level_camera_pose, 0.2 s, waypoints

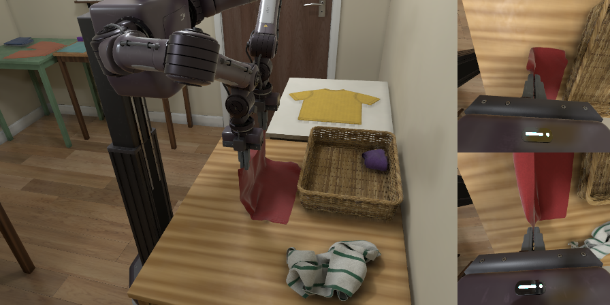R 0 640 912, 1 100 0, 95 -1 -30, 2. L 73 640 1144, 1 100 0, 95 -1 -30, 2. Base. Camera 820, -4 54 84, 100 8 0
R500660478501600500595499470002 L518660536501600500595499470002 B500500500

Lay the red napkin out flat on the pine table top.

R493669480500600500595500470000 L511669538500600500595500470000
